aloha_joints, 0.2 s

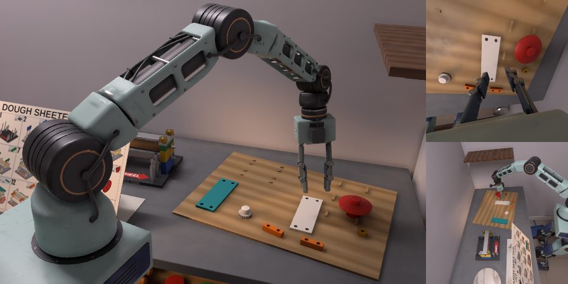R joints 20 58 1 63 -13 60 -40, 610 -265 916, -8 -17 -98, 46 -88 12, 46. Torso joints 408. Base. Camera -392 -473 1509, 80 41 -44, 47 -88 2
[0.351, 1.015, 0.011, 1.104, -0.233, 1.052, -0.696, 0.33, 0.408, 0.000, 0.000, 0.000]

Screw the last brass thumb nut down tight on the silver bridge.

[0.439, 1.080, 0.052, 1.004, -0.298, 1.079, -0.999, 0.33, 0.408, 0.000, 0.000, 0.000]
